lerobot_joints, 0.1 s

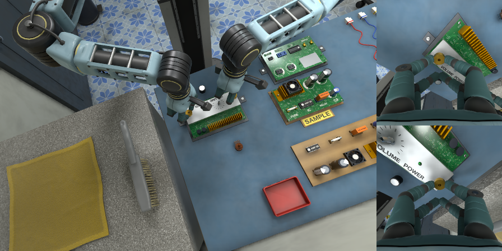R joints 88 29 -97 97 -92 87 -72, 454 -88 65, -5 -7 -100, 77 -64 0, 15, tips 18 -15 131, 19 17 131, -19 6 127, -19 -6 127. L joints 66 29 -72 102 -105 97 30, 433 59 65, -6 -7 -100, 78 -63 0, 15, tips 18 15 130, 19 -16 131, -19 -6 127, -19 6 127. Torso joints 712. Base. Camera 731 -40 660, -35 -7 -93, 19 97 -14
{"right_j1.pos": 87.6, "right_j2.pos": 28.7, "right_j3.pos": -96.5, "right_j4.pos": 96.6, "right_j5.pos": -91.7, "right_j6.pos": 87.2, "right_j7.pos": -72.3, "right_grip.pos": 13, "right_thumb_x.pos": 18.3, "right_thumb_y.pos": -14.6, "right_thumb_z.pos": 130.8, "right_index_x.pos": 18.6, "right_index_y.pos": 16.6, "right_index_z.pos": 130.7, "right_middle_x.pos": -18.6, "right_middle_y.pos": 6.3, "right_middle_z.pos": 127.2, "right_ring_x.pos": -18.6, "right_ring_y.pos": -6.4, "right_ring_z.pos": 126.7, "left_j1.pos": 65.8, "left_j2.pos": 28.6, "left_j3.pos": -71.9, "left_j4.pos": 101.9, "left_j5.pos": -105.5, "left_j6.pos": 97.3, "left_j7.pos": 29.7, "left_grip.pos": 13, "left_thumb_x.pos": 18.5, "left_thumb_y.pos": 15.4, "left_thumb_z.pos": 130.1, "left_index_x.pos": 18.6, "left_index_y.pos": -15.9, "left_index_z.pos": 130.6, "left_middle_x.pos": -18.6, "left_middle_y.pos": -6.1, "left_middle_z.pos": 127.3, "left_ring_x.pos": -18.6, "left_ring_y.pos": 6.0, "left_ring_z.pos": 127.2, "t1.pos": 712.0, "forward.pos": 0.0, "left.pos": 0.0, "turn_left.pos": 0.0}

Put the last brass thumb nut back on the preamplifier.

{"right_j1.pos": 87.0, "right_j2.pos": 28.5, "right_j3.pos": -96.9, "right_j4.pos": 96.3, "right_j5.pos": -92.3, "right_j6.pos": 86.5, "right_j7.pos": -72.2, "right_grip.pos": 0, "right_thumb_x.pos": 18.3, "right_thumb_y.pos": -5.3, "right_thumb_z.pos": 126.7, "right_index_x.pos": 18.6, "right_index_y.pos": 0.2, "right_index_z.pos": 124.5, "right_middle_x.pos": -18.6, "right_middle_y.pos": 2.3, "right_middle_z.pos": 125.6, "right_ring_x.pos": -18.6, "right_ring_y.pos": -2.1, "right_ring_z.pos": 124.6, "left_j1.pos": 65.2, "left_j2.pos": 28.5, "left_j3.pos": -72.4, "left_j4.pos": 101.5, "left_j5.pos": -106.2, "left_j6.pos": 96.5, "left_j7.pos": 29.4, "left_grip.pos": 0, "left_thumb_x.pos": 18.5, "left_thumb_y.pos": 6.0, "left_thumb_z.pos": 126.4, "left_index_x.pos": 18.6, "left_index_y.pos": 0.3, "left_index_z.pos": 124.4, "left_middle_x.pos": -18.6, "left_middle_y.pos": 0.1, "left_middle_z.pos": 124.4, "left_ring_x.pos": -18.6, "left_ring_y.pos": 0.1, "left_ring_z.pos": 124.3, "t1.pos": 712.0, "forward.pos": -0.1, "left.pos": -0.1, "turn_left.pos": 0.0}
